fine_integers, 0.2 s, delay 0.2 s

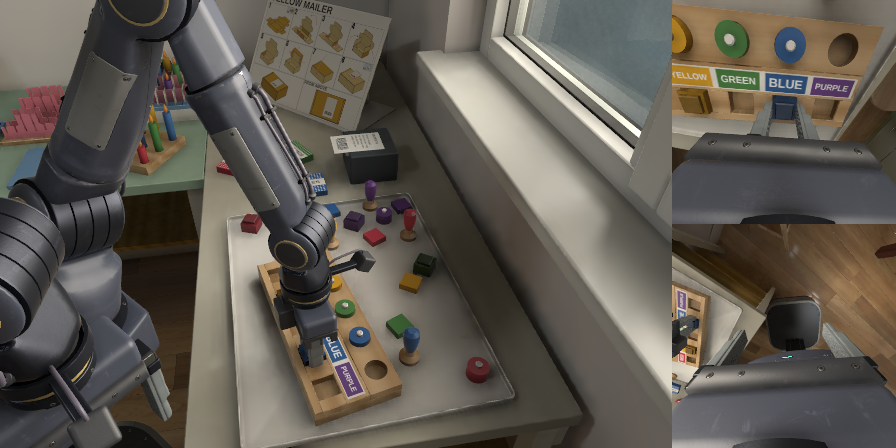R 373 56 251, 0 0 -100, 0 -100 0, 110. L 330 364 49, 0 0 -100, 87 -49 0, 32. Base. Camera 680 20 688, -50 59 -63, 77 64 -2
37326,5609,25095,31400,2,-36,11000,32988,36368,4914,27149,15789,-19,3201,0,0,0

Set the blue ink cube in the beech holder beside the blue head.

37340,5597,25086,31410,3,-20,11000,32998,36380,4925,27148,15793,-31,4642,7,-4,-4
